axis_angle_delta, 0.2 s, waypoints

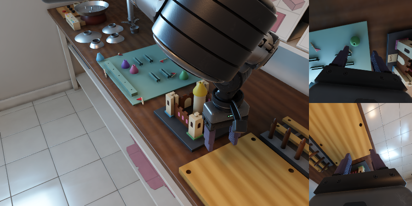R 300 -340 222, 0 0 -100, -99 -11 0, 57. L 369 266 111, 0 1 -100, -2 -100 -1, 68. Base. Camera 67 -816 748, 11 78 -61, 98 -17 -4

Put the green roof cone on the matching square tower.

right position: 0.0 -0.1 0.0; rotation: 0.31 0.74 0.60 0.6
left position: 0.3 2.0 -2.5; rotation: -0.52 -0.55 -0.65 0.3
base: -0.1 0.0 0.0
